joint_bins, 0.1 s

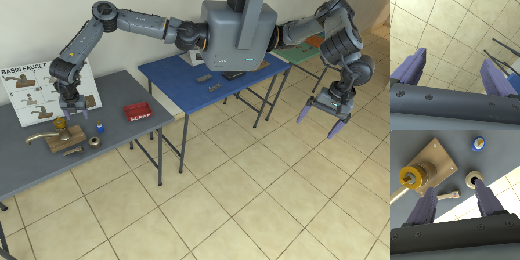R joints 47 107 -77 81 -72 10 67, 143 -756 189, -19 -4 -98, 0 100 -4, 66. L joints 131 -2 -136 54 -75 62 -84, 601 81 494, 0 -9 -100, -68 -73 6, 94. Torso joints 646. Base. Camera 1046 -469 993, -67 22 -71, 20 97 11

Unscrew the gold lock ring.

129 122 124 103 128 141 146 179 128 128 128 128 128 128 128 255 128 128 128 128
